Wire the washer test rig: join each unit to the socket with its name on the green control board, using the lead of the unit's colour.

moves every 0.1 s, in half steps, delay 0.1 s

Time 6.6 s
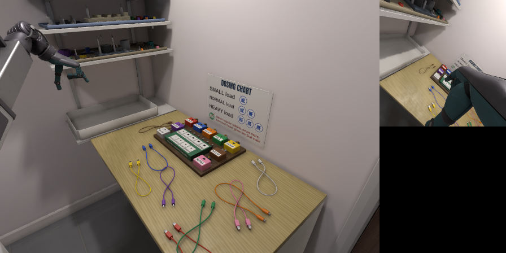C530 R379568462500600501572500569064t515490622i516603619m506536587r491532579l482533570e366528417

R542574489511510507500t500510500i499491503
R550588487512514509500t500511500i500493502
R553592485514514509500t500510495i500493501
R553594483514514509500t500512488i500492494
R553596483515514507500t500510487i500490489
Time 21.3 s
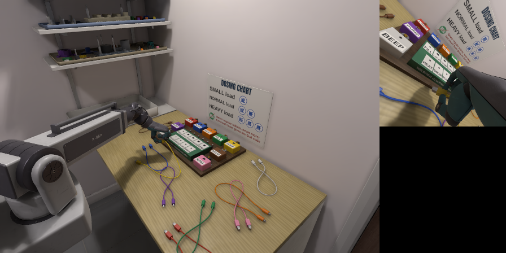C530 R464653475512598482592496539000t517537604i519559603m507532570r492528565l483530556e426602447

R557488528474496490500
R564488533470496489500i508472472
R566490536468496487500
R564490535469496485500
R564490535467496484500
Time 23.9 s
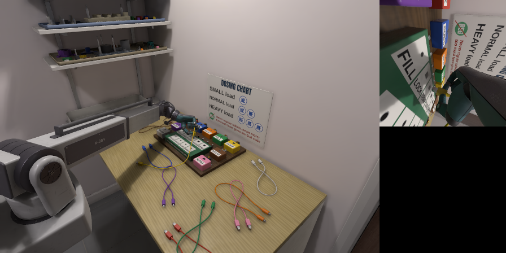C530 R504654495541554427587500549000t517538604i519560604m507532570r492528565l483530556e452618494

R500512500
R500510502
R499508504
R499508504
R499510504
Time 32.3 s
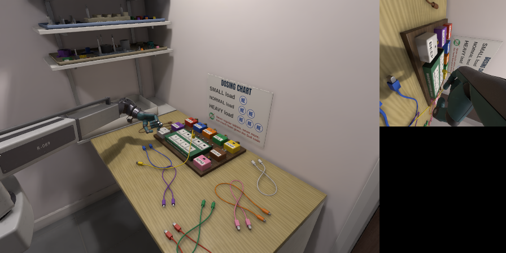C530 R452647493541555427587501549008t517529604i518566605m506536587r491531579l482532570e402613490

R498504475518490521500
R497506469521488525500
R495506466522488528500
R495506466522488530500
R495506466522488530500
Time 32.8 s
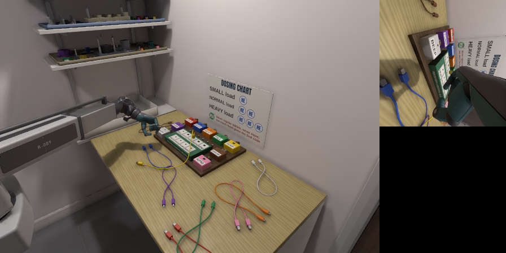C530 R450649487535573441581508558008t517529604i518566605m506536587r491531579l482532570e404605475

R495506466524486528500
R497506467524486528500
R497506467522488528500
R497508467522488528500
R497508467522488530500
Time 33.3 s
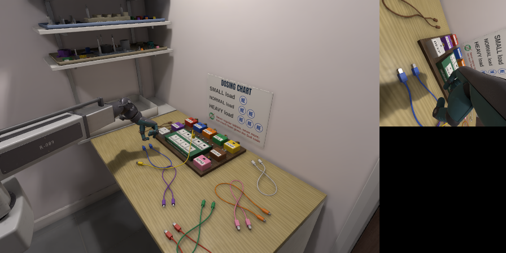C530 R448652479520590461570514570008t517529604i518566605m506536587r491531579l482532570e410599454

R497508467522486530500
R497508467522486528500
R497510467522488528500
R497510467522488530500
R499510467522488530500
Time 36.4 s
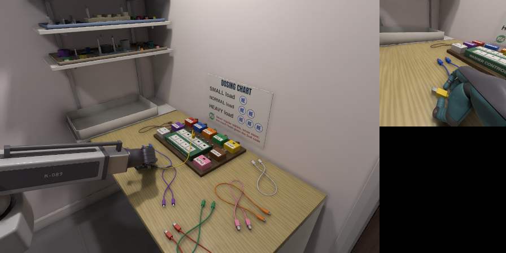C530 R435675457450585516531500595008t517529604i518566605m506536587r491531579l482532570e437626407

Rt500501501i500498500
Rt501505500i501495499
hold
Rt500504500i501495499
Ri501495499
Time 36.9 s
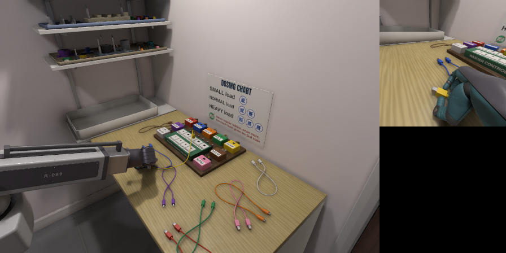C530 R435675457451585516531500595002t518532604i518563605m506536587r491531578l482532570e437626407

hold
Rt500501498i500497498
Rt501511494i502489493m500499497r500499496l500500498
Rt503519489i504482487m500498496l501499496
Rt503521487i505481485m500498496r500499496
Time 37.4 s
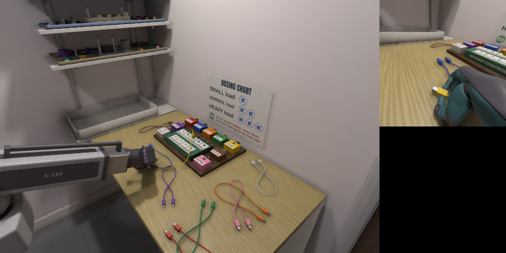C530 R435675457451585516531500595000t517534603i519559603m506536586r491531578l482532569e437626407

Rt503521487i504481486m500498496r500499496l502499496
R500498500t503522486m500498496r500499496l501500496
R500494500m500499496r500499496l501500496
R502486500i505480485m500499496r500499496l501499496
R502478498m500499496r500499496l501500496
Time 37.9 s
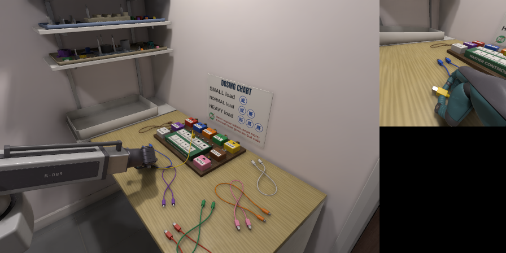C530 R435674457450585516530500595000t517535604i519558603m506533580r491530573l484531563e437626407

R502468498m500499496r500499496
R502464500m500499496r500499496l500500498
R502468500i505480484m500499496r500499496l500500498
R500478500
R502488500m500500497r500500496
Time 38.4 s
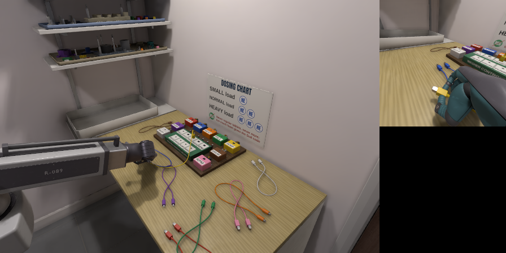C530 R435667457450585516531500595000t517535605i519558604m507532574r492528568l484531558e437619407

R502494500
hold
Rm500501498r500501497
hold
hold
R508486502498502500500
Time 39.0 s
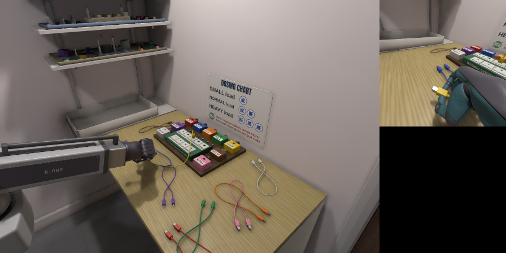C530 R435665457450585516531500595000t517536605i519558604m507532570r492529565l484531556e436618407

R518468504497502497500
R529442507494504492500
R539422509491506488500
R545410510489506485500
R548404513489506485500
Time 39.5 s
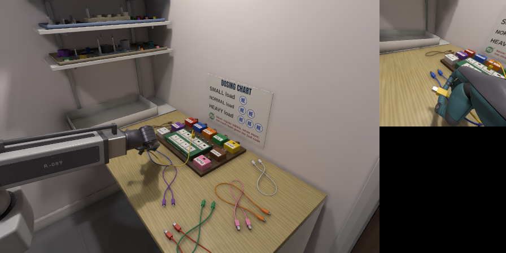C530 R442652458456589513534503594000t517536605i519558604m507533570r492529565l484531556e438607408

R550404514487506485500
R551406512487506485500
R555406513487506485500
R558408513488508483500
R560410514486508480500
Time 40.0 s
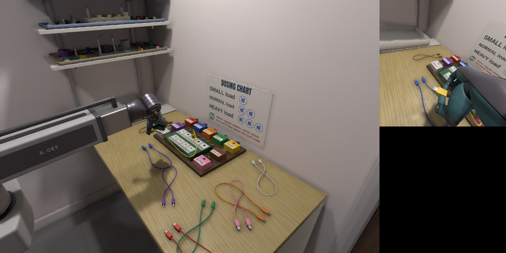C530 R456627461470595504540509591000t517536605i519558604m507533570r492529565l484531556e444582415

R562414514484508480500
R566420517482508479500
R570428518482508479500
R574440519483510478500
R578450518481510475500
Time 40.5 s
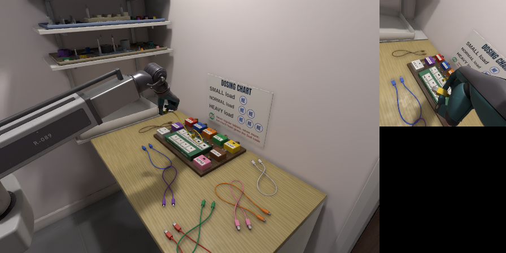C530 R473606464487599491549514586000t517536605i519558604m507533570r492529565l484531556e451560426

R580466518479510475500
R581482521479510475500
R583498521480510473500
R581512521480510473500
R582524519480510473500
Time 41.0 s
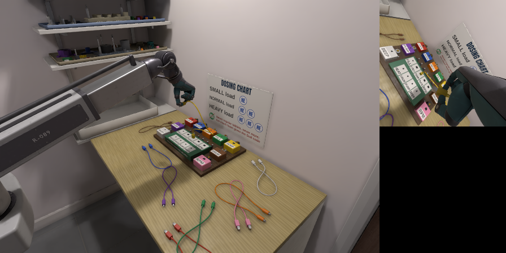C530 R495599468507596473561517577000t517536605i519558604m507533570r492529565l484531556e460552440

R582534519480510473500
R581544521480510473500
R581552521480510473500
R580560518481510475500
R572560517483508476500
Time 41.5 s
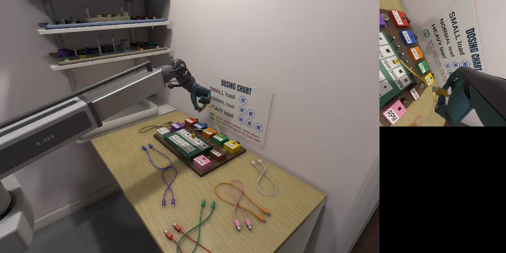C530 R517608472524585454572516568000t517536605i519558604m507533570r492529565l484531556e469562456

R557548513486506480500
R537534509491504488500
R518520502
R506508499498500498500
hold
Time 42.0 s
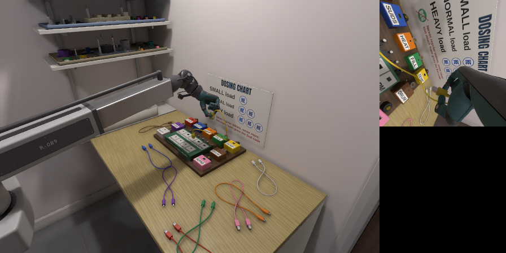C530 R528617474531578445577513563000t517536605i519558604m507533570r492529565l484531556e476574465

hold
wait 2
R498500498
R497500497 B502499500
R493500496 B504498500
R492502498 B505497500
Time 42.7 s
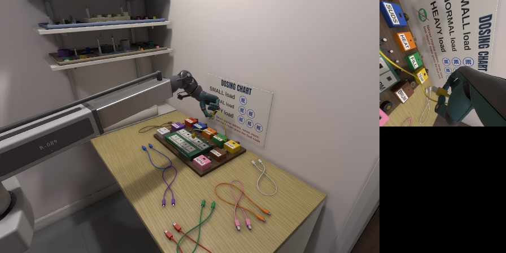C530 R528617474532577445577513563000t517536605i519558604m507533570r492529565l484531556e476575464

R491500496 B506497500
R485500494 B507496500
R483500494 B508495500
R481500494 B509495500
R479500491 B511494500
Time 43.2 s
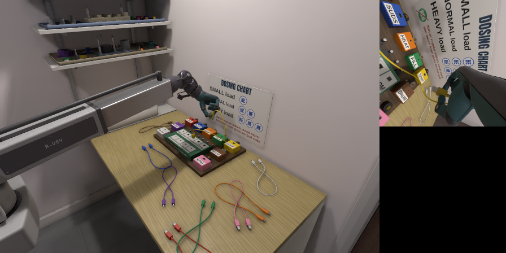C530 R528617474532577445577513563000t517536605i519558604m507533570r492529565l484531556e476575464

R477500493 B512494500
R477500493 B512493500
R473500492 B513493500
R470500489 B514492500
R472500489 B514492500
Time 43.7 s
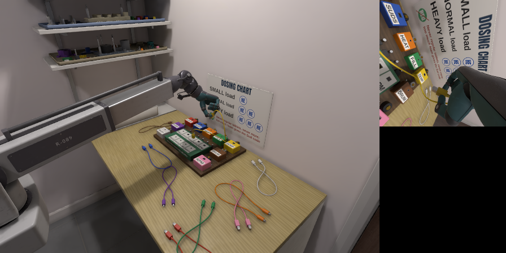C530 R528617474532577445577513563000t517536605i519558604m507533570r492529565l484531556e476575464

R472500489 B514492500
R470498489 B515492500
R467500490 B515492500
R469500491 B515492500
R470500489 B515492500
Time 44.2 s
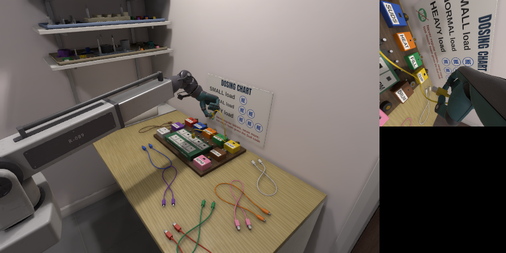C530 R528617474532577445577513563000t517536605i519558604m507533570r492529565l484531556e477575463

R470498489 B515492500
R471500491 B515492500
R471500491 B514492500
R472500489 B514492500
R474500490 B513493500
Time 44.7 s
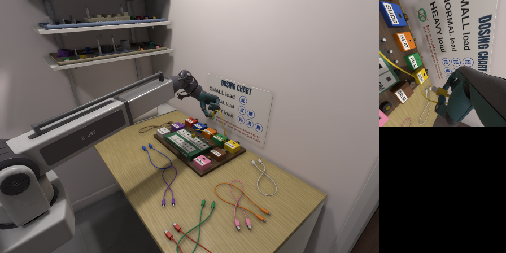C530 R528617474532577445577513563000t517536605i519558604m507533570r492529565l484531556e477575463

R476500490 B512493500
R477500493 B511494500
R479498493 B511494500
R481500494 B510495500
R485502494 B508495500
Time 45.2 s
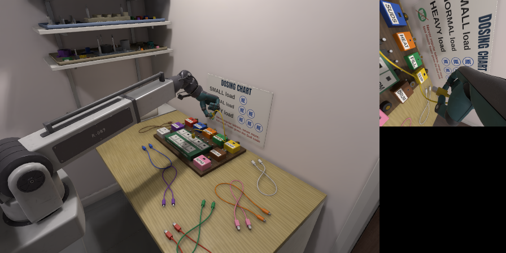C530 R528617474532577445577513563000t517536605i519558604m507533570r492529565l484531556e478575463

R487500495 B507496500
R489498495 B506497500
R491500496 B505497500
R495500497
R498500498 B502499500
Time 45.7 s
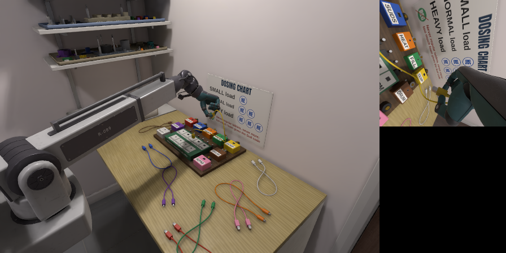C530 R528617474532577445577513563000t517536605i519558604m507533570r492529565l484531556e478575463

hold
hold
hold
R512510501497502497500
R526522504494502492500t505529476i507474475m500500501l500500501
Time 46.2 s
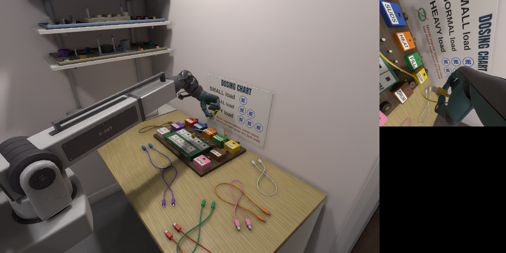C530 R529617474532577445577513563000t517536605i519558604m507533570r492529565l484531556e479575463

R546540506489504487500t505531473i508473472
R559556510486508482500t505532471i508472471
R569566514484508480500
R573570515483508478500i508472470m500500499
R573570515483508478500t506531472
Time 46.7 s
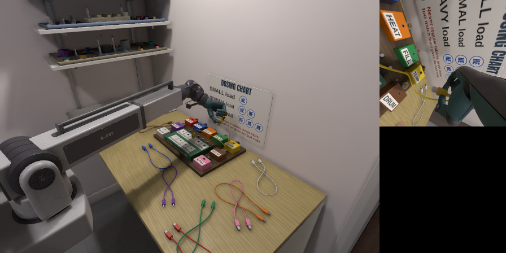C530 R540628476537567436581510557000t517537604i519559604m507533571r492529565l483531556e486589471

R571570514483508478500
R561566512486508480500
R551560512488506483500
R533552508492502490500
R518544504497500495500
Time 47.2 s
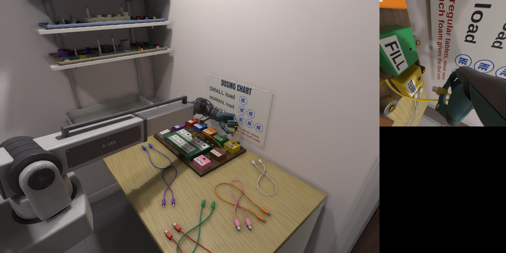C530 R557645479542549424587503550000t517537604i519559603m507533570r492529565l483531556e498612482

R506530499
R502518498
R500510498500500500500
hold
R502500500
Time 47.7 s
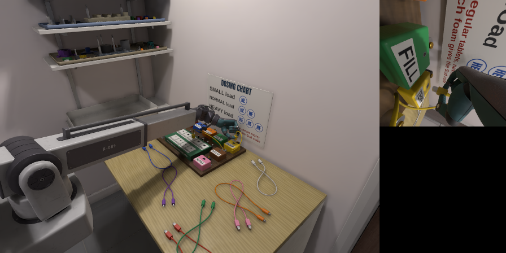C530 R560652479543547423587502550000t517537604i519560603m507533570r492529565l483531556e500620483

hold
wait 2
R498502500500500498500
R496506501501500496500
R496510501503502497500
R498510502503502497500
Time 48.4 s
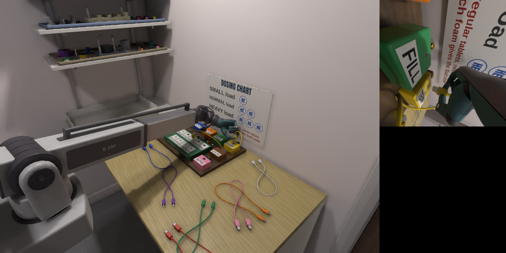C530 R559653479544547423587501550000t517537604i519560603m507533570r492529565l483531556e499621484

R500510502
R500512500500500498500
R500512500
R500508502
R500508502
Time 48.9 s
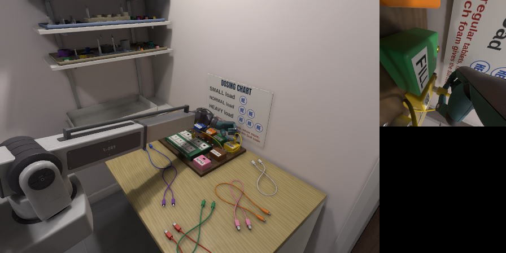C530 R559655480544547423587498549000t517537604i519560603m507533570r492529565l483531556e498624484

R500508502
R500508500
hold
hold
hold
hold
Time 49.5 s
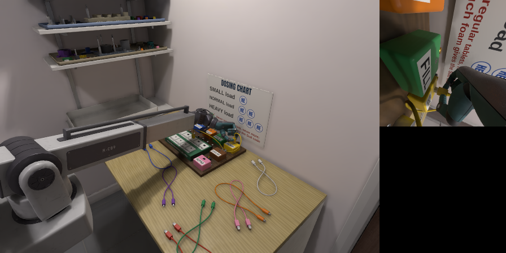C530 R558656480544547423587498549000t516538604i519560603m507533570r492529565l483531556e498625484

hold
R500508500
R500514500
R500518500
R500520500
R500522500t508528474
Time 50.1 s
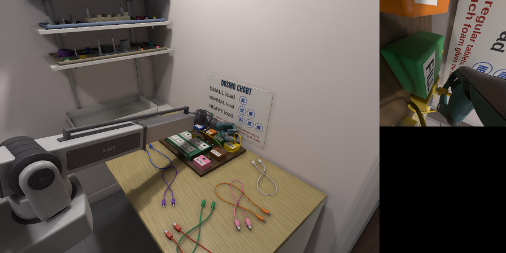C530 R558657480544547423587498549000t515539603i519561603m507533570r492529565l483531556e498626484

R502524498
R502516498
R502510500
R502506500
R502502498
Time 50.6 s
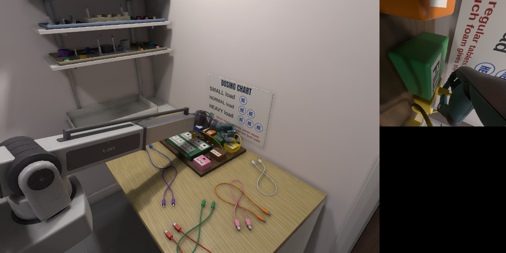C530 R558659480544547424587498549000t515538603i519561603m507533570r492529565l483531556e498628485

hold
R502502500
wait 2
Rt507527477i507472476m500500502r500500499l500500502
Rt504514489i503482489m500500506r500500503l500500506
Rt502499499i500499500m500503513r499502510l500501512
Rt501491501i498506502m500502509r499501508l500500508
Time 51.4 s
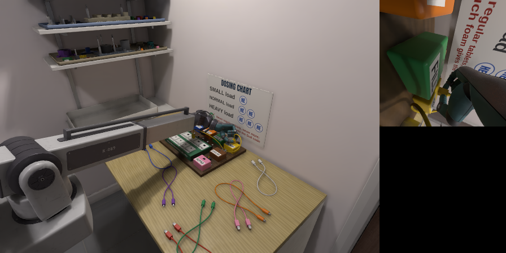C530 R558658480544547423587498549000t516538604i519560603m507532573r492529567l483531559e498627484

Rt501490501i498507502m500503509
Rt501490501i498507502m500501503r500501504l500500502
Rt501497500i499503501m500501503r500501504l500501503
Ri500501500m499501503r500502505
R500498500i500499500r500502504l500502504
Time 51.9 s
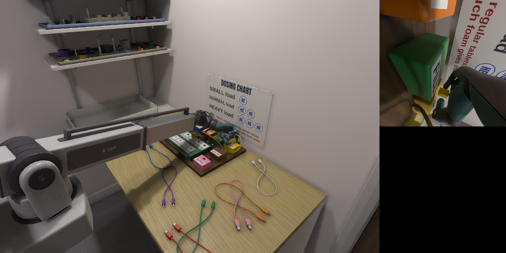C530 R558659480544547423587498549009t517527604i517568605m507535583r491531577l482531567e498627485

R497496503t500501500
R493490511m500500502r500501502
R488484518l500500501
R479476520r500499499
R471468520r500499498
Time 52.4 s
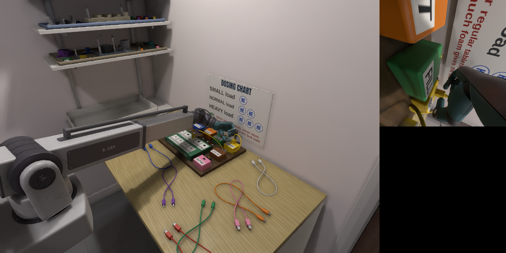C530 R556656483544547423587498549008t517529604i518567605m506536587r491532580l482533570e496626486

R463462520
R459458517
R464462512
R475474509
R487486503
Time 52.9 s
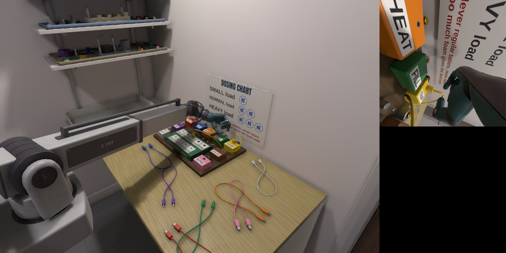C530 R546647488544547423587498549008t517529604i518567605m506536587r491532579l482532570e488617490

hold
hold
hold
R502490500
R502478500
R502466500
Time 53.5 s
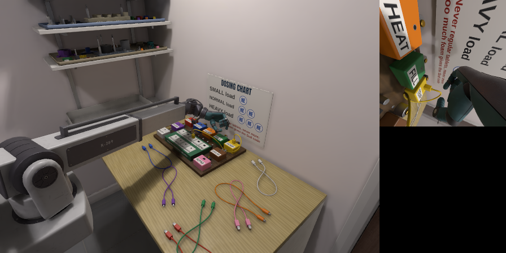C530 R545644488544547423587498549008t517529604i518567605m506536587r491532579l482532570e486615491

R502460498
R502462498
R502470498
R500484498
hold
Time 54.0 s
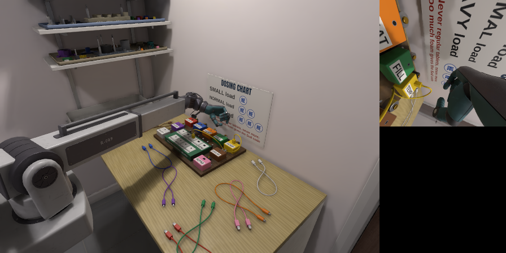C530 R545636488544547423587498549008t517529604i518567605m506536587r491532579l482532570e486607491

hold
hold
B497497500
B487490500
B474480500
B465474500
